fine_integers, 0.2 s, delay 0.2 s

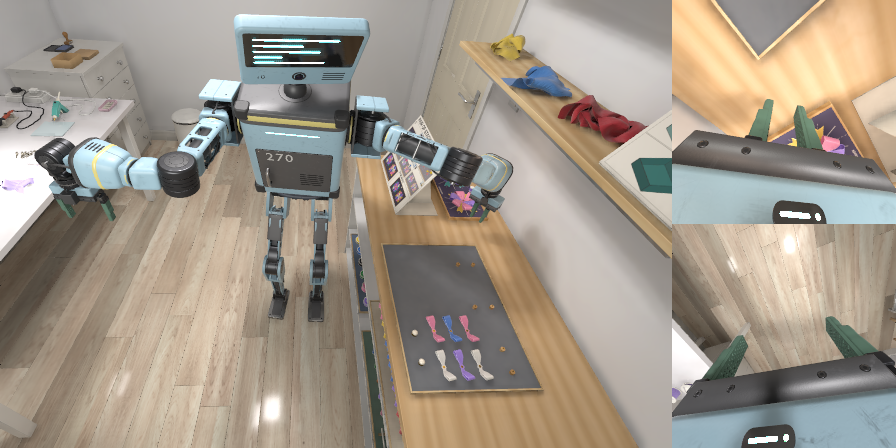R 376 -580 227, 0 0 -100, 0 100 0, 110. L 87 727 104, 0 0 -100, -70 -71 0, 30. Base. Camera 1105 131 969, -72 3 -69, -4 100 8
37609,-58023,22665,-6,31414,-59,11000,8714,72670,10417,29034,-11963,-21,3025,0,0,0

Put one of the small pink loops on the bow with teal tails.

37589,-58021,22681,-6,31411,-47,11000,18508,70499,10408,30034,-9054,8,3025,17,2,1
